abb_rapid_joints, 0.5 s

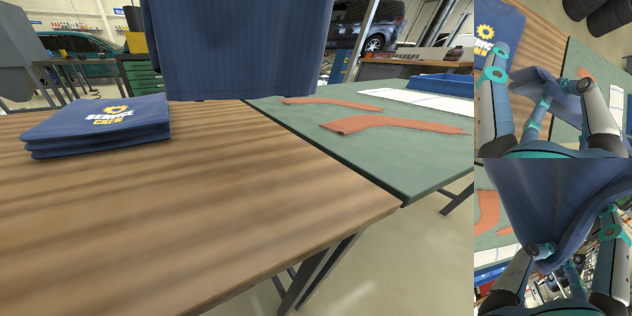R joints 120 51 -69 102 82 -92 77, 497 -101 423, 71 1 -70, 70 1 71, 3, tips 0 -1 121, 76 0 122, 0 15 122, -75 0 122. L joints 135 54 -91 103 -88 77 78, 496 106 420, 70 0 -71, 71 1 70, 3, tips 0 14 123, 75 0 122, 0 -3 120, -83 0 119. Torso joints 403. Base. Head 0 34. Camera 165 0 193, 82 0 -57, 0 -100 0
T_ROB_R: MoveAbsJ [119.9,51.5,-69.1,102.2,81.8,-91.9,76.6], vmax, fine, tool0;
T_ROB_R: g_MoveTo 2.7;
T_ROB_R: Set_thumb [0.0,-1.2,121.4];
T_ROB_R: Set_index [75.8,0.0,121.8];
T_ROB_R: Set_middle [0.0,14.9,122.3];
T_ROB_R: Set_ring [-75.3,0.0,121.8];
T_ROB_L: MoveAbsJ [135.4,54.4,-90.9,102.8,-87.9,77.5,78.2], vmax, fine, tool0;
T_ROB_L: g_MoveTo 3.2;
T_ROB_L: Set_thumb [0.0,13.7,122.7];
T_ROB_L: Set_index [74.8,0.0,122.3];
T_ROB_L: Set_middle [0.0,-2.9,120.0];
T_ROB_L: Set_ring [-83.2,0.0,118.7];
Set_torso [403.0];
Set_base [0.0,0.0,0.0];
Set_head [0.0,34.4];

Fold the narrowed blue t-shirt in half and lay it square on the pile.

T_ROB_R: MoveAbsJ [119.9,51.6,-69.1,102.4,81.8,-91.9,76.7], vmax, fine, tool0;
T_ROB_R: g_MoveTo 0.0;
T_ROB_R: Set_thumb [0.0,19.2,105.1];
T_ROB_R: Set_index [75.6,0.0,121.2];
T_ROB_R: Set_middle [0.0,-17.3,99.1];
T_ROB_R: Set_ring [-74.9,0.0,122.4];
T_ROB_L: MoveAbsJ [135.5,54.3,-90.9,102.9,-87.8,77.6,78.4], vmax, fine, tool0;
T_ROB_L: g_MoveTo 0.0;
T_ROB_L: Set_thumb [0.0,-9.2,107.3];
T_ROB_L: Set_middle [0.0,24.1,96.6];
T_ROB_L: Set_ring [-85.1,0.0,117.3];
Set_base [17.1,-9.1,13.6];
